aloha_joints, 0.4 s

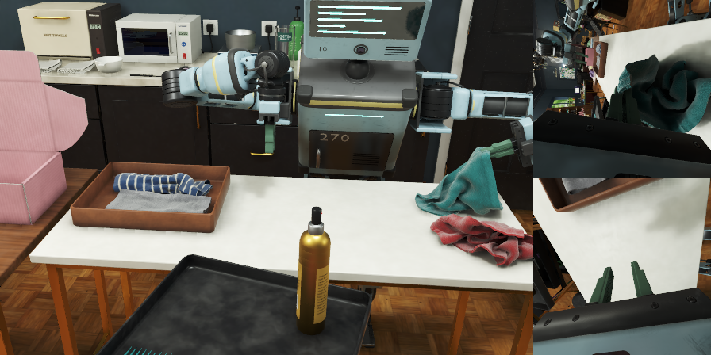R joints 143 52 -77 120 104 -104 -19, 452 -224 973, 18 0 -98, -98 0 -18, 30. L joints 137 92 -93 109 158 -80 12, 397 331 960, -5 -92 -38, 3 38 -92, 3. Torso joints 263. Base. Camera 1700 -99 1477, -90 -10 -43, -11 99 1
[2.385, 1.602, -1.631, 1.904, 2.750, -1.390, 0.205, 0.03, 2.500, 0.900, -1.338, 2.091, 1.811, -1.814, -0.340, 0.28, 0.263, 0.000, 0.000, 0.000]

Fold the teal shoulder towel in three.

[2.426, 1.506, -1.443, 1.906, 2.732, -1.374, 0.469, 0.03, 2.505, 0.900, -1.338, 2.090, 1.814, -1.816, -0.340, 0.28, 0.262, 0.000, 0.000, 0.000]
